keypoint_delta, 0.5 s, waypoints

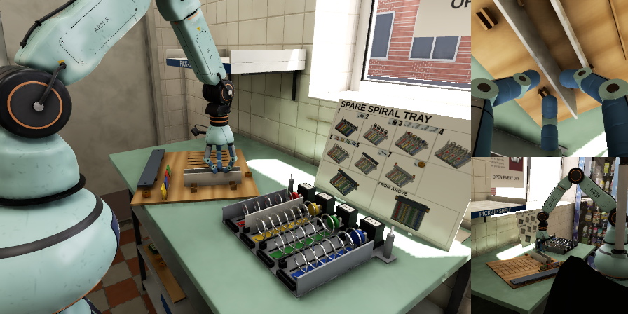R -53 376 904, 0 100 1, 80 0 60, 24, tips 0 -20 147, 18 10 147, -18 10 146. Base. Camera 451, 0 35 94, 100 0 0

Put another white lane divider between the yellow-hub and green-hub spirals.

R500516500504499501497499496i499501501m500500500 B500500500
